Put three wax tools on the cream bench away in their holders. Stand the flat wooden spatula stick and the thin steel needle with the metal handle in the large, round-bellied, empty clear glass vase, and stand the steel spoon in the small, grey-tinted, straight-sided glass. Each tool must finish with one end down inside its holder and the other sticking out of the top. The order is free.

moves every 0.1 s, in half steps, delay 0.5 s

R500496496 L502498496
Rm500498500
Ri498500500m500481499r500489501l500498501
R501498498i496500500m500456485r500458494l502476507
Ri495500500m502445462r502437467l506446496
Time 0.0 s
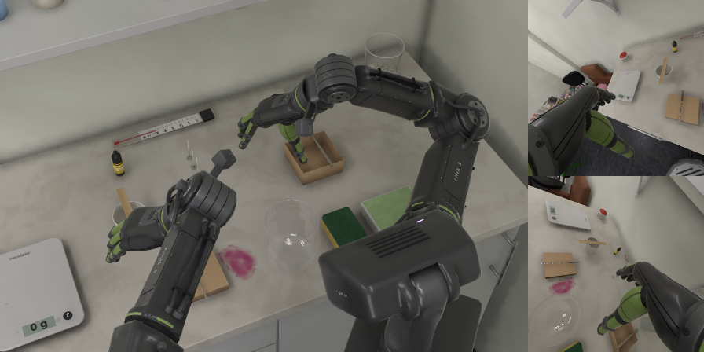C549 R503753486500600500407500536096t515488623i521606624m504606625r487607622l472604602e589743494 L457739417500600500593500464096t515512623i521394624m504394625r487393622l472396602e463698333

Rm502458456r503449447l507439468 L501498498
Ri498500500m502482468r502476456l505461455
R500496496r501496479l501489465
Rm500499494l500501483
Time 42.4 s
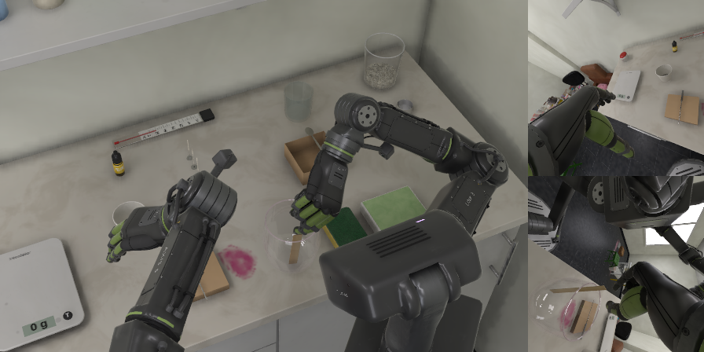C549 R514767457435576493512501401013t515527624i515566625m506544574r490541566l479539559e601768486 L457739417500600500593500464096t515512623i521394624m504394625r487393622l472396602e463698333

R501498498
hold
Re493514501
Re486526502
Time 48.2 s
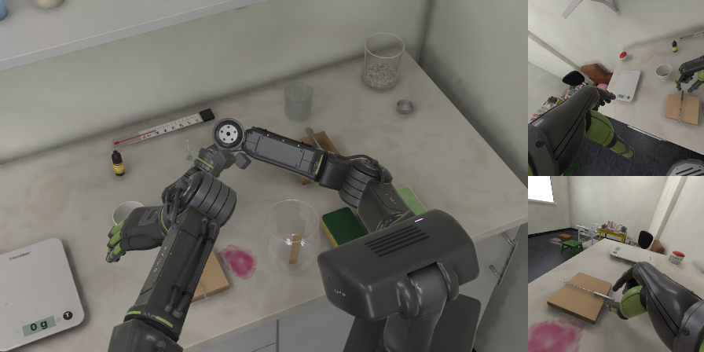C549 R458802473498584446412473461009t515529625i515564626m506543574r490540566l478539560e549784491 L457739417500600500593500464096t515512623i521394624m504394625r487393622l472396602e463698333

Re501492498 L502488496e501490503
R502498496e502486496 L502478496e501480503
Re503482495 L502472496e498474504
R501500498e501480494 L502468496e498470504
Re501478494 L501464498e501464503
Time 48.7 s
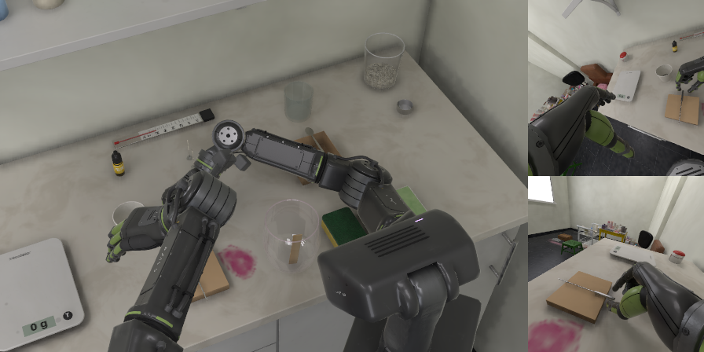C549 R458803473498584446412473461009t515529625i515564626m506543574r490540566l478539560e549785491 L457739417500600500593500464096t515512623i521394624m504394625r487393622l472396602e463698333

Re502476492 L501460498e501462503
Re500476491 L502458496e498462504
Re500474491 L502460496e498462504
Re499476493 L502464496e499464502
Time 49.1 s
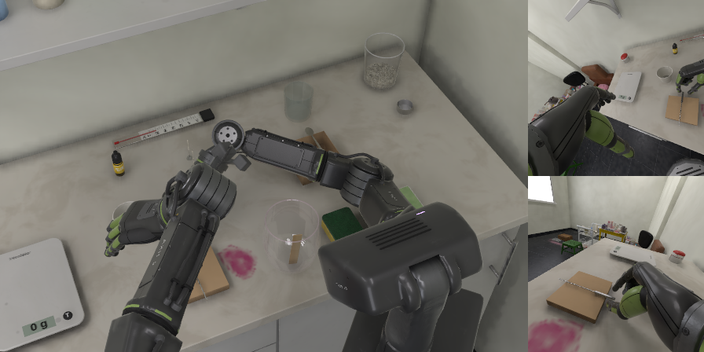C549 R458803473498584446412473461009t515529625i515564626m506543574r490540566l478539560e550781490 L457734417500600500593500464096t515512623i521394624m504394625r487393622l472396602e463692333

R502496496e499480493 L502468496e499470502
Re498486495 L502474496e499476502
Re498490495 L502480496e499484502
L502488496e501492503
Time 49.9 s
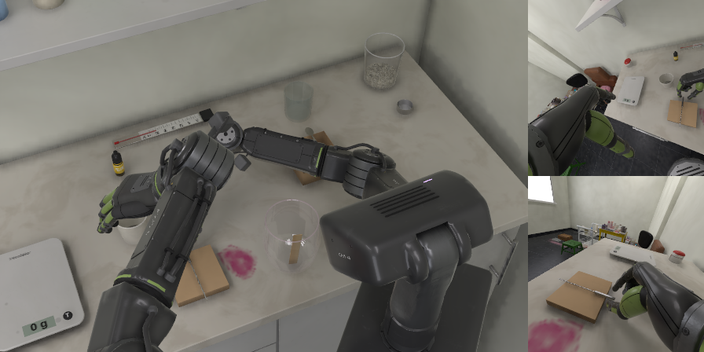C549 R458803473498584446412473461009t515529625i515564626m506543574r490540566l478539560e550772487 L457720418500600500593500464096t515512623i521394624m504394625r487393622l472396602e463679333

R499498497
R500502496
R501504494
R500504496
R498506495
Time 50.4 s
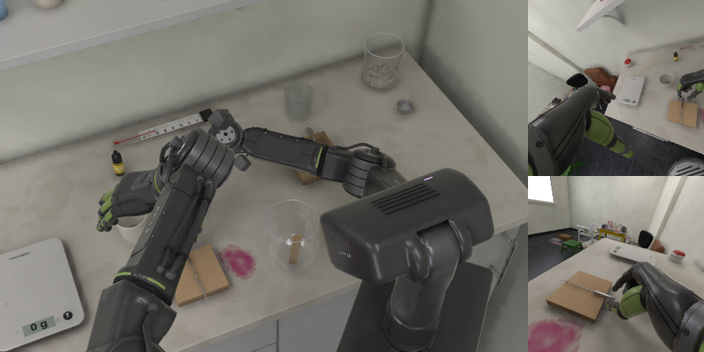C549 R458803473498584446412473461009t515529625i515564626m506543574r490540566l478539560e550772487 L457720418500600500593500464096t515512623i521394624m504394625r487393622l472396602e463678333

R498506495
R501506494
R500506496
R500504496
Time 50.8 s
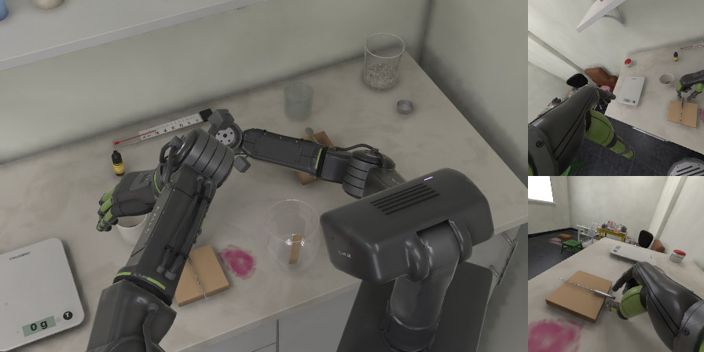C549 R458804473498584446412473461009t515529625i515564626m506543574r490540566l478539560e549772487 L457720418500600500593500464096t515512623i521394624m504394625r487393622l472396602e463678333

R502502496
R502500496
hold
hold
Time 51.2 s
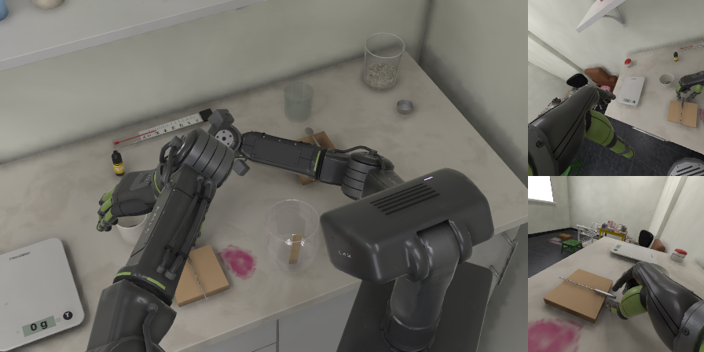C549 R457806472498584446412473461009t515529625i515564626m506543574r490540566l478539560e549773486 L457720418500600500593500464096t515512623i521394624m504394625r487393622l472396602e463678333

hold
Rt500506500i500494500
hold
Rt500506500i501493500
Rt500505500i501493500
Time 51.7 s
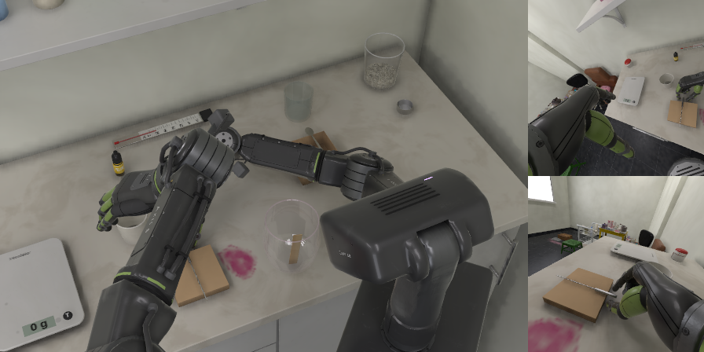C549 R457807472498584446412473461009t515529625i515564626m506543574r490540566l478539560e549773486 L457720418500600500593500464096t515512623i521394624m504394625r487393622l472396602e463678333

Rt500505500i501493500
Rt500505500i501494499
Rt500503499
Rt501508497i501492497m500500498r500501498l501500498
Rt501512496i501492497m500500497r500500497
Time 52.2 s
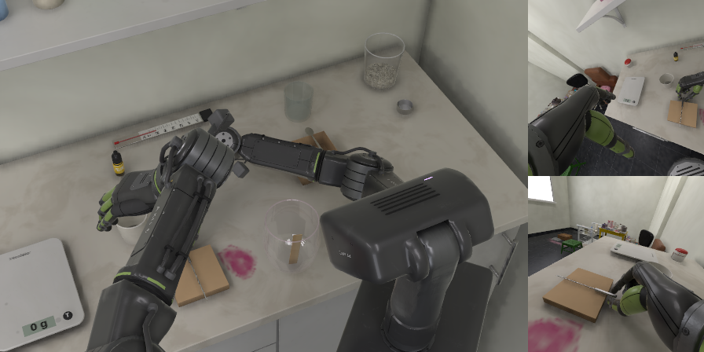C549 R457807472498584446412473461000t515536625i516557626m506543574r490540566l478539560e549773486 L457720418500600500593500464096t515512623i521394624m504394625r487393622l472396602e463678333

Rm500500497l501500497
Rt501511496i501495498m500500497r500500497
Rm500500497r500500497l501500497
hold
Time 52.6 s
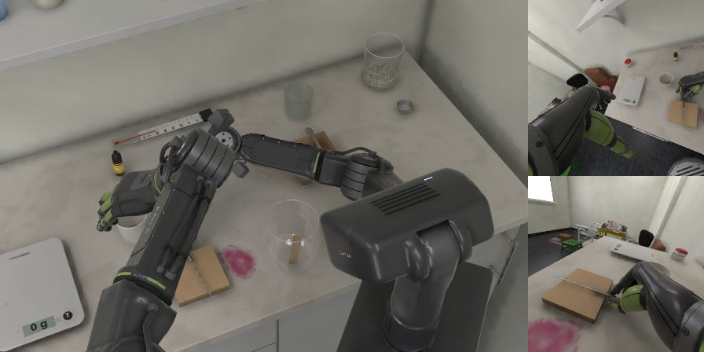C549 R457807472498584446412473461000t515535625i517553626m506543574r490540566l478539560e549773486 L457720418500600500593500464096t515512623i521394624m504394625r487393622l472396602e463678333

Rt502511497m500500497r500500497l500500498
Rm500500497l500500498
hold
Rm500500497r500501497l500501498
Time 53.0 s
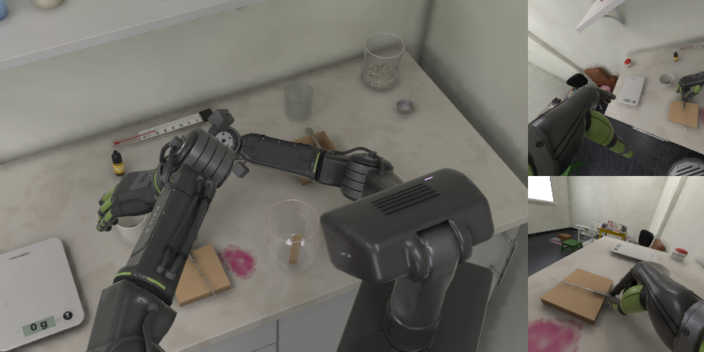C549 R457807472498584446412473461000t515535625i517551625m506543570r490540562l479539556e549773486 L457720418500600500593500464096t515512623i521394624m504394625r487393622l472396602e463678333

R502496496
R502492496
R502490496t502512496m500501498r500501499l500501499
R503486497
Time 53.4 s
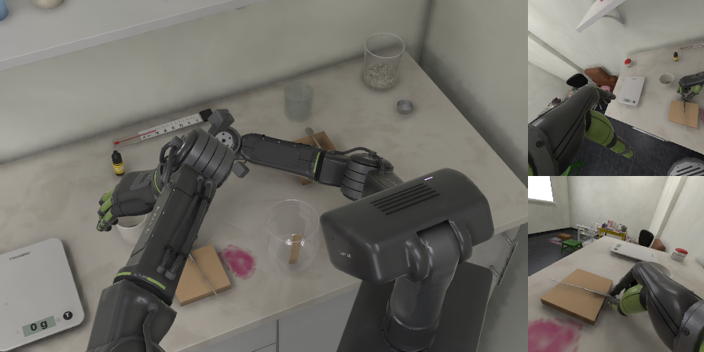C549 R457807472498584446412473461000t515535625i517551625m506543567r490540560l479540554e549773486 L457720418500600500593500464096t515512623i521394624m504394625r487393622l472396602e463678333

R503482497
R503478497502502501500m500501499r499501499l500501499
R503476497503502499500
R503476497
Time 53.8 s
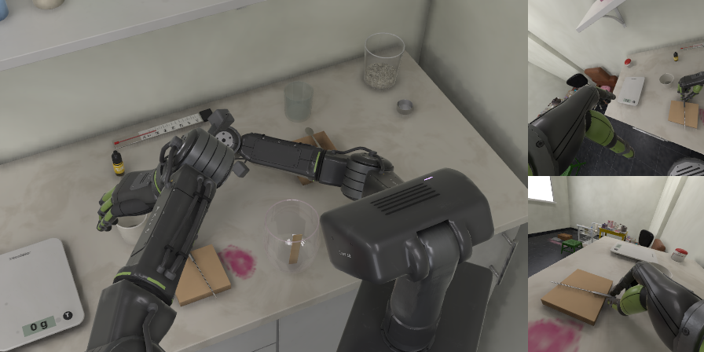C549 R457806472498584446412473461000t515535625i517551625m506544564r490541557l478541552e549773486 L457720418500600500593500464096t515512623i521394624m504394625r487393622l472396602e463678333

R501478498
R503480499
R503484497502500501500
R502486496
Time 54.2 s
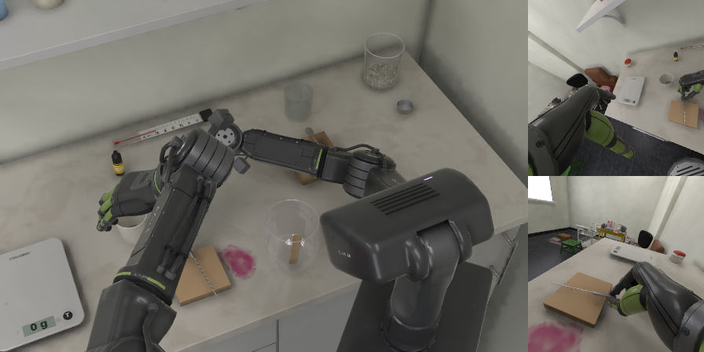C549 R457803472497585447412473461000t515535625i517551625m506545563r490542556l478542551e550772487 L457720418500600500593500464096t515512623i521394624m504394625r487393622l472396602e463678333

hold
hold
hold
R502488496503498499500
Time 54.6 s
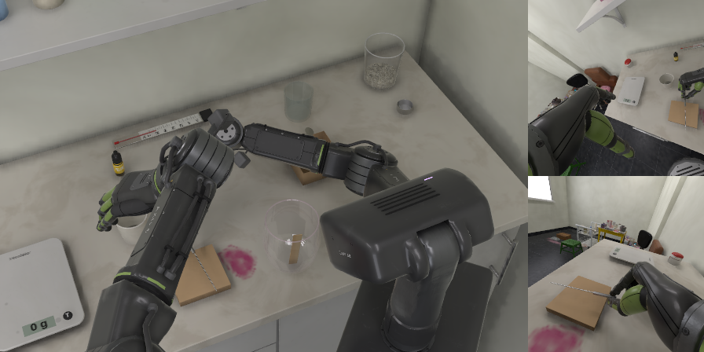C549 R458799472498585447412474461000t515535625i517551625m506545562r490542556l478542551e550771488 L457720418500600500593500464096t515512623i521394624m504394625r487393622l472396602e463678333

R503480495506498501500t503512496i500496498r500501500
R503470493510496502500
R503462493513496501500
R503452493516494503500
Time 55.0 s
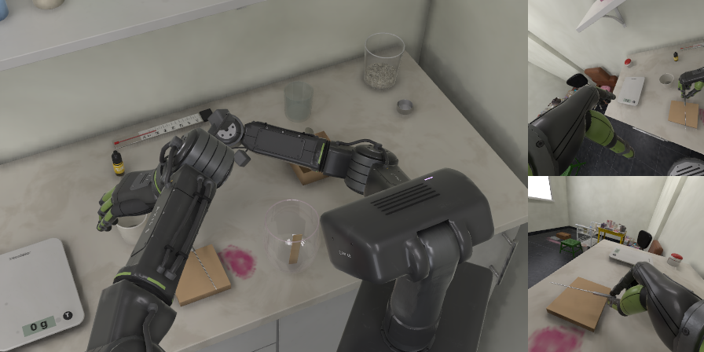C549 R458798472497585448412474461000t515535625i517551625m506545562r490542556l478542551e551770488 L457720418500600500593500464096t515512623i521394624m504394625r487393622l472396602e463678333

R504446491518492504500
R504444491520490505500e493466515
R505444489520490505500e492468512
R506446487519490507500
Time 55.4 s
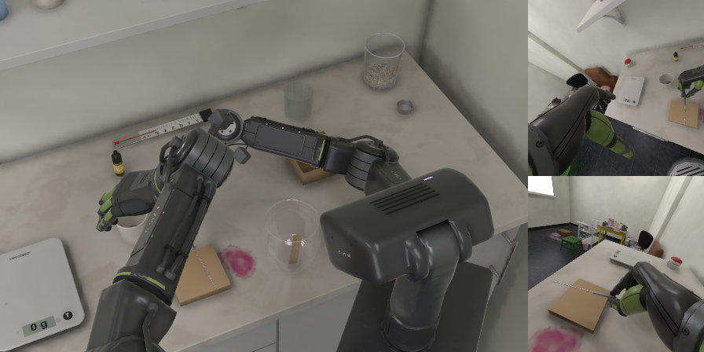C549 R458794471498588452413475458000t515535625i517551625m506545562r490543556l478542551e551768489 L457720418500600500593500464096t515512623i521394624m504394625r487393622l472396602e463678333

R506450487519488507500
R508454488518488508500
R508454488515488509500
R509458491515486511500
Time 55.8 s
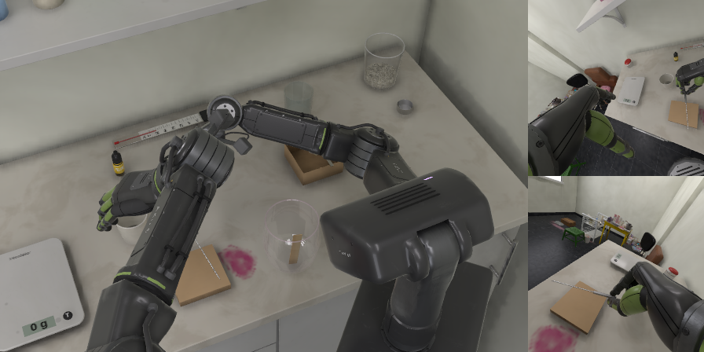C549 R459781471498594467417480448000t515535625i517551625m506545562r490543556l478542551e550761492 L457719418500600500593500464096t515512623i521394624m504394625r487393622l472396602e463678333

R510462489515484511500
R510464487515484511500
R512464488512484512500
R514464489512484512500
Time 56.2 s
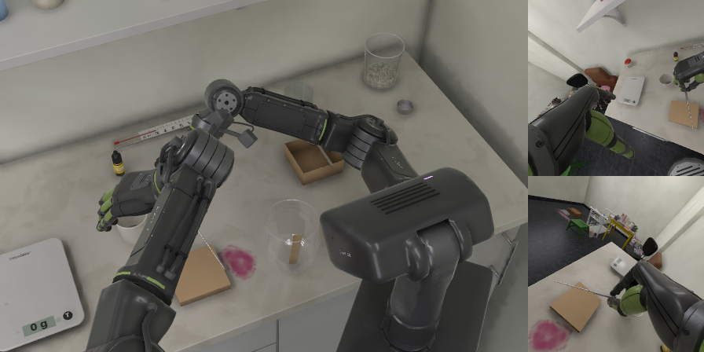C549 R460772469494598479423482439000t515535625i517551625m506545562r490543556l478542551e549757494 L457720418500600500593500464096t515512623i521394624m504394625r487393622l472396602e463678333

R515464487512484512500
R517466488511482514500
R520466490511482514500
R522466490511480514500
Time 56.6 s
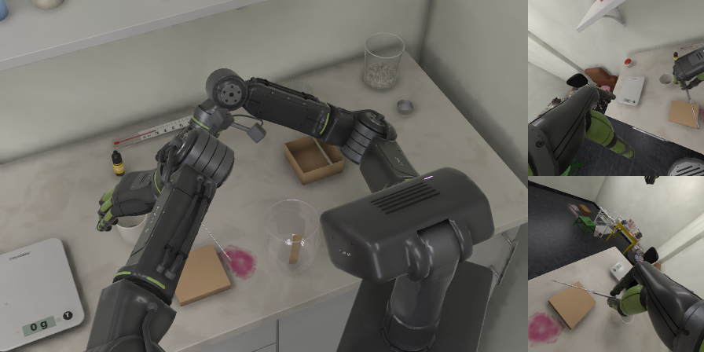C549 R461765468488599488431483430000t515535625i517551625m506545562r490543556l478542551e548755494 L457720418500600500593500464096t515512623i521394624m504394625r487393622l472396602e463678333

R524466491510480516500
R525468489508480515500
R525468489508480515500
R526468492508478517500
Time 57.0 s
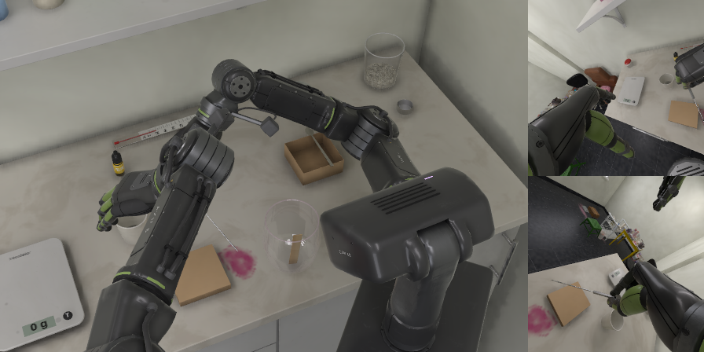C549 R464758466479598494442483420000t516535625i517551625m506545562r490543556l478542551e549753495 L457720418500600500593500464096t515512623i521394624m504394625r487393622l472396602e463678333

R526470492506478516500
R526472492506478516500
R528474493506478516500
R529476494504478515500
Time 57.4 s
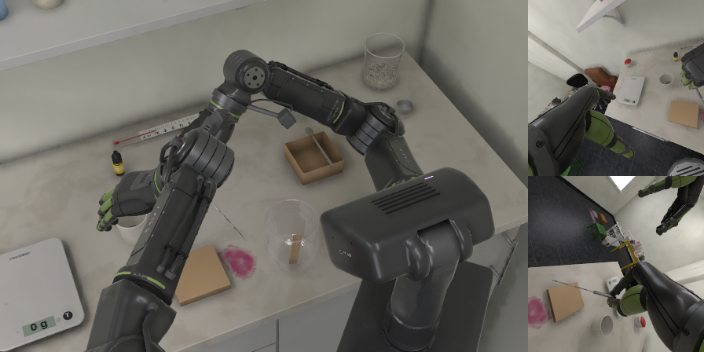C549 R469751465469595497457484411000t516535625i517551625m506545562r490543556l478542551e551751496 L457720418500600500593500464096t515512623i521394624m504394625r487393622l472396602e463678333

R531478495501478516500
R530478496501478516500
R530480496501478516500e523496502
R530482496501476516500
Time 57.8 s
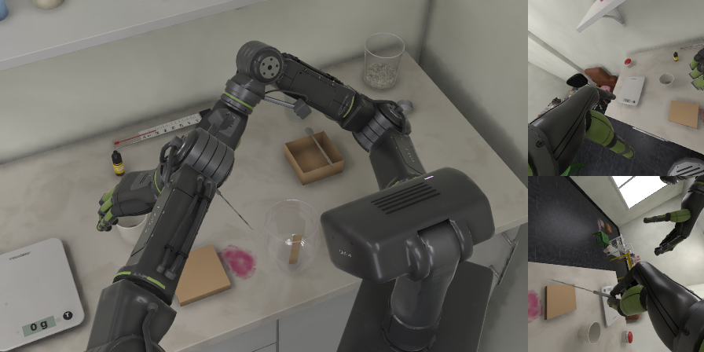C549 R473745464458590496474484405000t516535625i517551625m506545562r490543556l478542551e554750497 L457720418500600500593500464096t515512623i521394624m504394625r487393622l472396602e463678333

R532482497501476516500
R530484496500478515500
R530488496498478514500
R529492498498476514500
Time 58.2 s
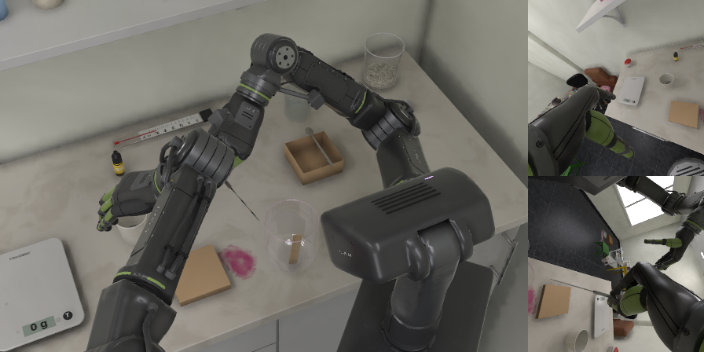C549 R479740463448585490492483402000t516535625i517551625m506545562r490543556l478542551e559750497 L457720418500600500593500464096t515512623i521394624m504394625r487393622l472396602e463678333

R531492499498478514500
R529494498496478514500
R531498499497478512500
R532504502497478512500
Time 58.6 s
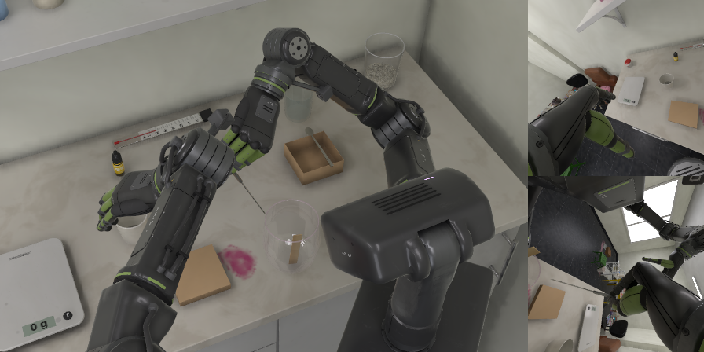C549 R486737463440577479513484402000t516535625i517551625m506545562r490543556l478542551e564750497 L457719418500600500593500464096t515512623i521394624m504394625r487393622l472396602e463678333

R536508503495478511500
R538512504493476510500
R539514507491478509500
R534514507492480507500
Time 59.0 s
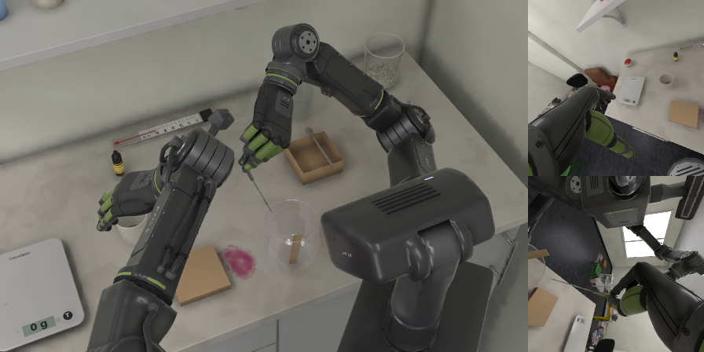C549 R493736463436570467531484406000t516535625i517551625m506545562r490543556l478542551e566754496 L457720418500600500593500464096t515512623i521394624m504394625r487393622l472396602e463678333

R529512505494482504500e508516493
R522510501497488503500
R517508501497492501500
hold
